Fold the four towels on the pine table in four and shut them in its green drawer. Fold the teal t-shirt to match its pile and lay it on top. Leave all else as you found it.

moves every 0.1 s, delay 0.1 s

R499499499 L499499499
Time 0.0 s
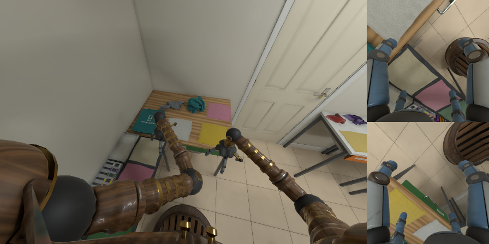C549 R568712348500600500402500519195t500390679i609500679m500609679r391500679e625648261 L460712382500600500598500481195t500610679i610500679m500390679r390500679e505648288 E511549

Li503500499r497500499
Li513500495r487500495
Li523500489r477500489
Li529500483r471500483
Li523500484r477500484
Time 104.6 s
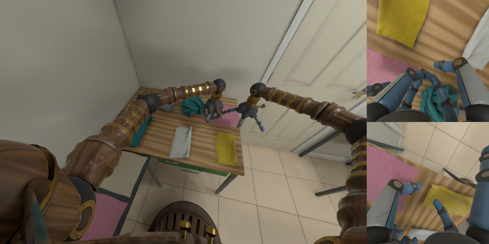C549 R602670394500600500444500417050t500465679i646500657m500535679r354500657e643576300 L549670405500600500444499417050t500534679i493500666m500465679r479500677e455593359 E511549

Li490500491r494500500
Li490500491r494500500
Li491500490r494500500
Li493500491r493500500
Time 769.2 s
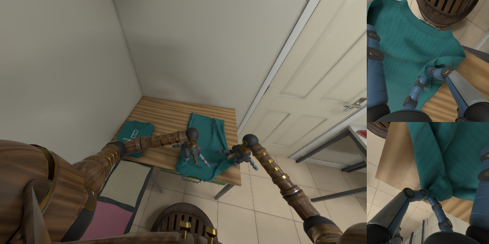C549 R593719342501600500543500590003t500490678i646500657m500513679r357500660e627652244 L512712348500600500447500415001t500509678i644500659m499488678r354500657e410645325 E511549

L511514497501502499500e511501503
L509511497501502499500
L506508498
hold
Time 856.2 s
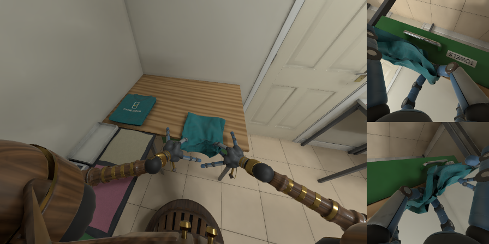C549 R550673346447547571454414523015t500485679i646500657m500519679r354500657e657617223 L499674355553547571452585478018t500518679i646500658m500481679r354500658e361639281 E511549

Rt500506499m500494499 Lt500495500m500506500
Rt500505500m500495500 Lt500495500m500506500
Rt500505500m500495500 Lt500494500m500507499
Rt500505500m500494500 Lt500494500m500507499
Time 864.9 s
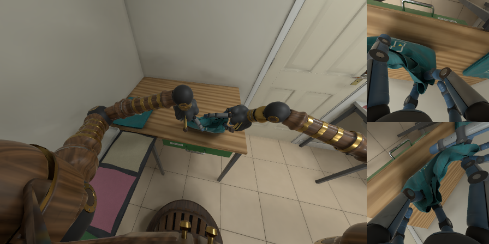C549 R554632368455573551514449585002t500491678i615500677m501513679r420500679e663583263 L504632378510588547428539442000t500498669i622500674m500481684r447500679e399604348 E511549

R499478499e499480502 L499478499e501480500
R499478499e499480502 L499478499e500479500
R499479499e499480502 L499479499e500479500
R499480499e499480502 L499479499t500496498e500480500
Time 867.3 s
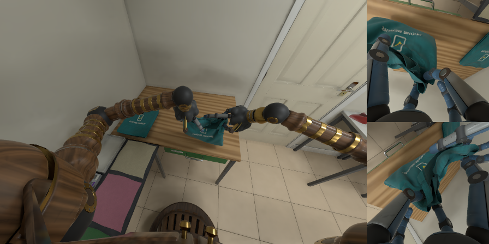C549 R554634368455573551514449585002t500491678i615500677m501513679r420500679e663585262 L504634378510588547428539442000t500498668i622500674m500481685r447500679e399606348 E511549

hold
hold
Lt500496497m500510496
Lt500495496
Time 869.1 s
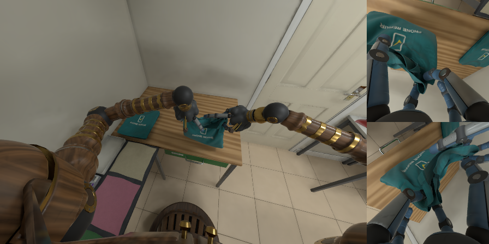C549 R554634369455573551514450585002t500491678i615500677m501513679r420500679e664585266 L504634379510588547428539442000t500497668i622500674m501480685r447500679e399606350 E511549

Lt500496497 B540491520
B543490522
B545489523
B547489523
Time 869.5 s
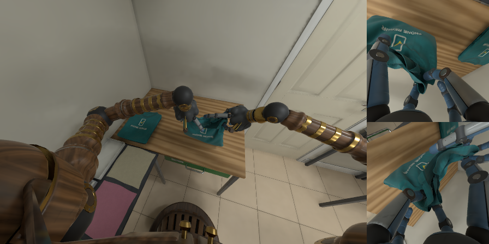C549 R554634368455573551514450585002t500491678i615500677m501513679r420500679e664585267 L504634378510588547428539442000t500497668i622500674m501481685r447500679e399606350 E511549

B547489523
B547489523
Lt500496496 B545489523
B543490522
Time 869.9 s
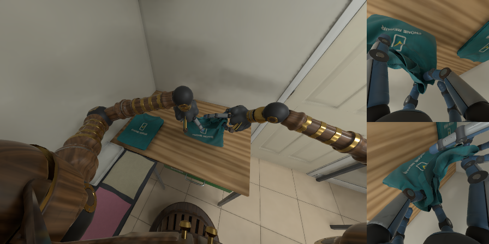C549 R554634368455573550514450585002t500491678i615500677m501513679r420500679e664585266 L504634378510588547428539442000t500497668i622500674m501481685r447500679e398606349 E511549

B540490520
B536491518
Lt500496498m499510496 B531492516
B525494513
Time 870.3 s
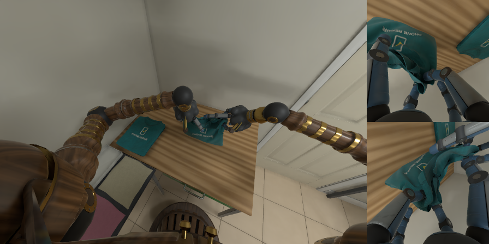C549 R554634368455573550514450586002t500491678i615500677m501513679r420500679e663585264 L504634378510588547428539442000t500497667i622500674m501481685r447500679e398606348 E511549

Lt500496497 B519495510
Lt500497498m499510496 B513497506
B507498503
Lt500497497m499509496
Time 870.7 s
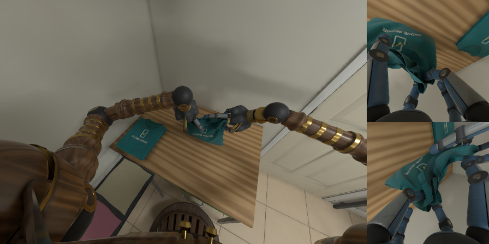C549 R554634367455573550514450586002t500491678i615500677m501513679r420500679e663585262 L504634377510588547428539442000t500497668i622500674m501480685r447500679e398606347 E511549

Lt500497497
hold
Lt500496497m499509496
hold
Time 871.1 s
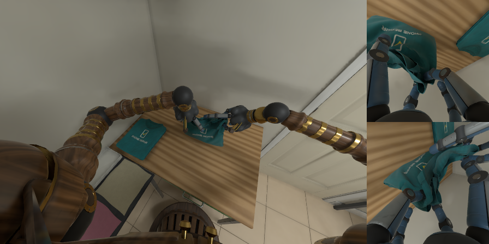C549 R554634368455573551514450585002t500491678i615500677m501513679r420500679e663585263 L504634378510588547428539442000t500497668i622500674m501481685r447500679e399606348 E511549

hold
hold
Lm499510496
hold
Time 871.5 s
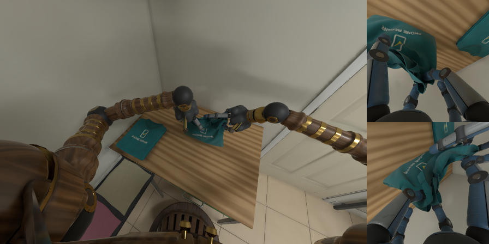C549 R554634368455573550514450585002t500491678i615500677m501513679r420500679e663585262 L504634378510588547428539442000t500496668i622500674m501480685r447500679e399606348 E511549

hold
hold
Lt500497498m499509496
Lt500496497
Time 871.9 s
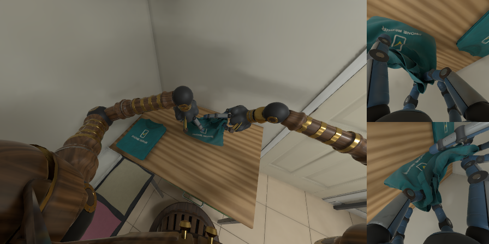C549 R554634368455573550514450585002t500491678i615500677m501513679r420500679e663585263 L504634378510588547428539442000t500497668i622500674m501480685r447500679e399606348 E511549

Lt500497497
hold
hold
Lm499510496
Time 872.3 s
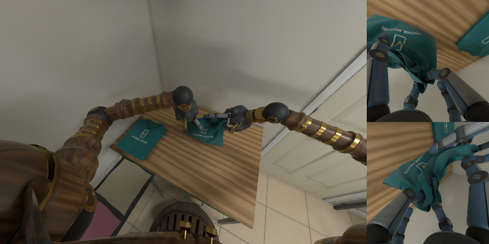C549 R554634368455573550514450585002t500491678i615500677m501513679r420500679e663585263 L504634378510588547428539442000t500497668i622500674m501481685r447500679e399606348 E511549

Lt500496497
hold
Lm499509496
hold
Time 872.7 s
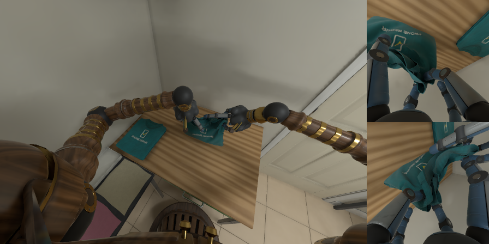C549 R554634368455573550514450585002t500491678i615500677m501513679r420500679e663585262 L504634378510588547428539442000t500497668i622500674m501481685r447500679e399606348 E511549

hold
Lt500496496
hold
E501500
E517501
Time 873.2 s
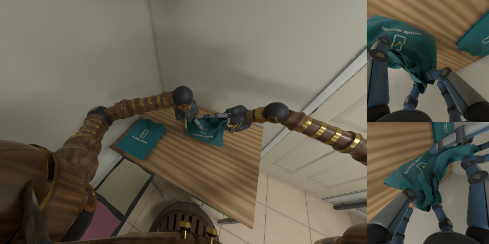C549 R554634368455573551514450585002t500491678i615500677m501513679r420500679e663585262 L504634378510588547428539442000t500497667i622500674m501481685r447500679e399606348 E511549

E545502
Lt500496498 E576503
E595503
Lt500496496 E594503
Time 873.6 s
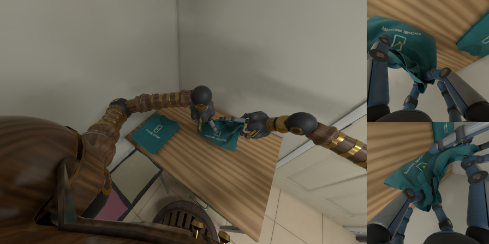C549 R588634348469573561536450579002t500491678i615500677m501513679r420500679e666584218 L542634371522588543416539463000t500497668i622500674m501480685r447500679e433605370 E526550

Lt500497497 E571502
hold
Lt500496497m499510496
hold
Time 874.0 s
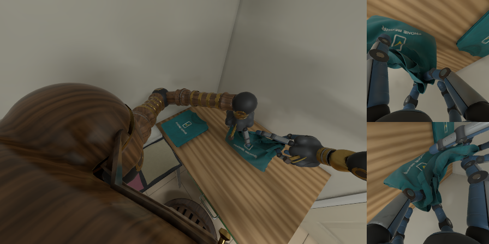C550 R614634323485573566554450568002t500491678i615500677m501513679r420500679e658584178 L575633356531588537409539484000t500497667i622500674m501480685r447500679e468605381 E540550

hold
hold
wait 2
R492498502 L493498503t500496496e492489505
R485496506499501500500 L486497507500501501500m499509496e483475510
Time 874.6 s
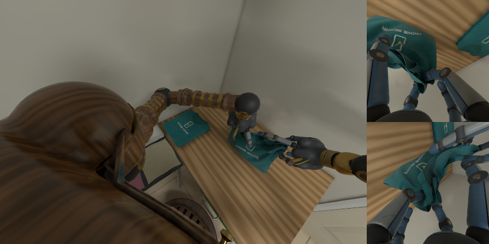C550 R613633323485573566554450568002t500491678i615500677m501513679r420500679e658584178 L575633356532588537409539485000t500497667i622500674m501481685r447500679e468603382 E540550

R477493510498502500500 L477496511499501502500e473465513
R472492512498503499500 L471496514499501502500t500496497e466470510
R469492513498503499500 L470495516499502502500m499509496e465483504
R468491513498502500500 L470494515499502503500t500497498
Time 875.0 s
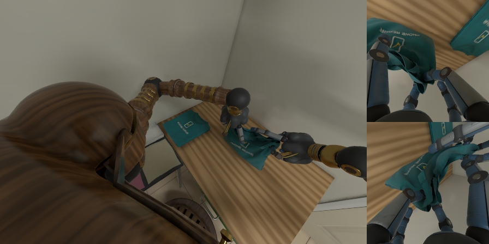C550 R603631328488575565557452567002t500491678i615500677m501513679r420500679e660584191 L564632362530589536408536487000t500496667i622500674m501481685r447500679e454592386 E540550

R469491513498502500500 L470495515499501503500t500496498m499510496
R470492512498502500500 L471495515499501503500t500496497
R470492512499502499500e499495540 L472495514499501503500t500497497
R470491512499502499500e497493542 L472495514499501503500m499510496
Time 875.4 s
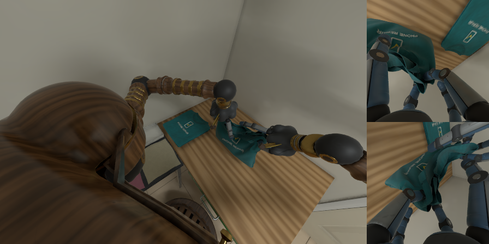C550 R590627334490577563559454566002t500491678i615500677m501513679r420500679e660583208 L552630369527590534406532488000t500497667i622500674m501480685r447500679e440590385 E540550

R470492512498503500500e496494542 L471495514500501503500
R470492512498503500500e493493544 L471495514500501503500t500496497
R470491512498502500500e492494542 L472495515500501502500t500496496m499509496
R470491512498502500500e490494542 L472495514499501503500
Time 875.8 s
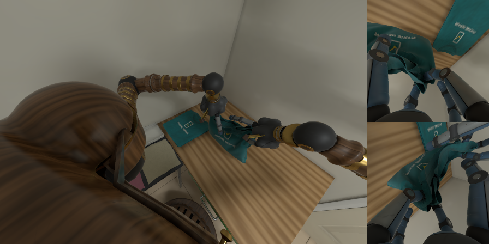C550 R577624340492579561561456565002t500491678i615500677m501513679r420500679e658580226 L539628376524591533405529490000t500497667i622500674m501481685r447500679e426589382 E540550

R470492512499502500500e488493541 L471495514499501503500t500496496
R470493511499502500500e485494541 L472495513500502503500t500495496
R470494511498502500500e484494540 L472496513500502503500
R470494510498502500500e483493539 L472496512499501503500
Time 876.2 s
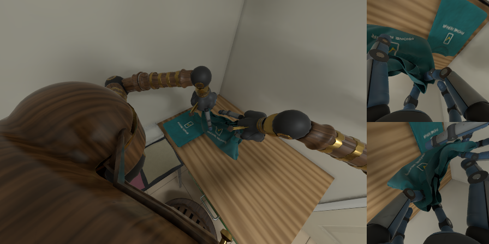C550 R564622345494581559564458565002t500491678i615500677m501513679r420500679e652577245 L527627382521593531403525492000t500497667i622500674m500481685r447500679e412587377 E540550

R470495510499502500500e483495536 L471497512500501503500
R470496510499502501500e481498534 L471497512500501503500t500496497
R470496509499501502500e483500529 L472497511500501504500t500496498
R470498508499501503500e482502527 L472499510501501504500t500497499
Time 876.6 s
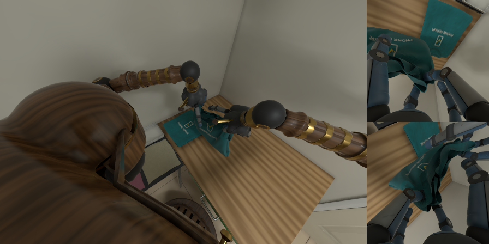C550 R551620350495582557566460564002t500491678i615500677m501513679r420500679e645575260 L514626388518594530402520494000t500496667i622500674m500480685r447500679e401585371 E540550

R470499508499501503500e482502526 L472500510501501504500t500497498
R470499509499501503500e480502526 L471499510501501504500
R469499509499501502500e478502527 L471499510500502504500t500498498
R469499508499501502500e477502526 L471499510500502504500
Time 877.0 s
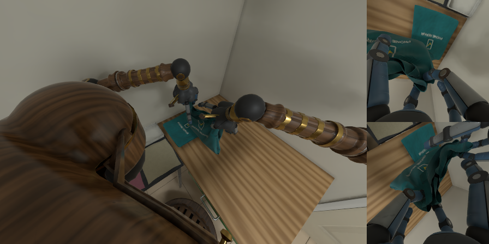C550 R537620355492583555569464563002t500491678i615500677m501513679r420500679e635575272 L501626393513594531401515496000t500496667i622500674m500480685r447500679e391583364 E540550

R469499508499501503500e477502524 L471500510501501504500
R470499508499501503500e478502522 L471500510501501504500t500497497
R470499508499501503500e477504521 L471499510501501504500
R470499508e476502521 L472499509500501503500
